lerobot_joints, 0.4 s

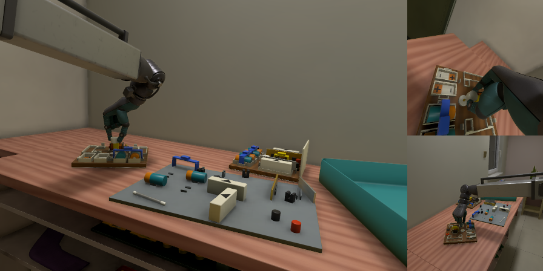R joints 19 80 280 37 -85 -99, 769 -136 73, -1 0 -100, 26 96 0, 3, tips 15 31 121, 15 66 123, 7 33 70, -8 28 65, -17 31 57. Torso joints 703. Base. Camera -6 -466 244, 98 7 -18, 8 -99 6
{"j1.pos": 19.3, "j2.pos": 80.2, "j3.pos": 280.2, "j4.pos": 37.0, "j5.pos": -85.0, "j6.pos": -98.8, "grip.pos": 3, "thumb_x.pos": 15.2, "thumb_y.pos": 31.1, "thumb_z.pos": 121.4, "index_x.pos": 15.3, "index_y.pos": 65.6, "index_z.pos": 122.6, "middle_x.pos": 6.7, "middle_y.pos": 32.8, "middle_z.pos": 70.0, "ring_x.pos": -7.6, "ring_y.pos": 28.4, "ring_z.pos": 64.5, "little_x.pos": -16.9, "little_y.pos": 30.8, "little_z.pos": 56.6, "t1.pos": 702.8, "forward.pos": 0.0, "left.pos": 0.0, "turn_left.pos": 0.0}

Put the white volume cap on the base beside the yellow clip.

{"j1.pos": 19.2, "j2.pos": 78.5, "j3.pos": 281.9, "j4.pos": 37.0, "j5.pos": -83.2, "j6.pos": -100.1, "grip.pos": 0, "thumb_x.pos": 16.3, "thumb_y.pos": 41.5, "thumb_z.pos": 118.4, "index_x.pos": 17.1, "index_y.pos": 55.4, "index_z.pos": 120.5, "middle_x.pos": 6.6, "middle_y.pos": 32.3, "middle_z.pos": 70.5, "ring_x.pos": -7.7, "ring_y.pos": 28.4, "ring_z.pos": 63.3, "little_x.pos": -16.1, "little_y.pos": 30.1, "little_z.pos": 57.7, "t1.pos": 702.8, "forward.pos": 0.0, "left.pos": -0.1, "turn_left.pos": 0.0}
